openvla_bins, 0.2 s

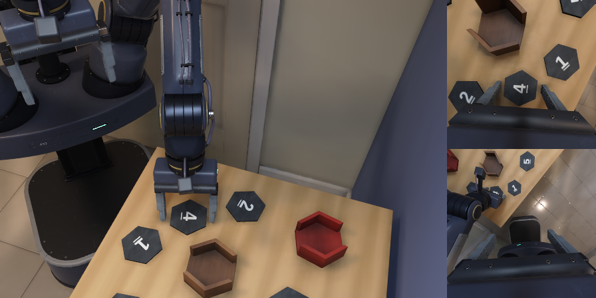R -228 -98 621, -2 65 76, -89 33 -31, 110. L -70 127 814, -2 82 57, -100 -3 0, 84. Camera 714, 2 -65 -76

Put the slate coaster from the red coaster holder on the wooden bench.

128 128 128 128 128 128 255 128 128 127 128 128 128 197
